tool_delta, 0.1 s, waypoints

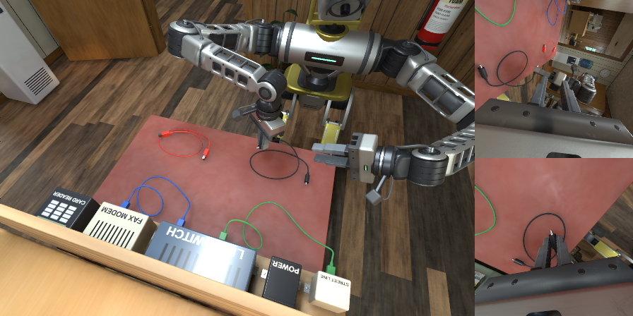R 58 618 488, -5 100 -5, -47 2 88, 13. L 177 498 358, -83 35 43, -31 -94 16, 27. Base. Camera 702, -3 82 57, 100 4 0

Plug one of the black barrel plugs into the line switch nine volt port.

R509487482512495447487 L505490527499504499500 B500500500
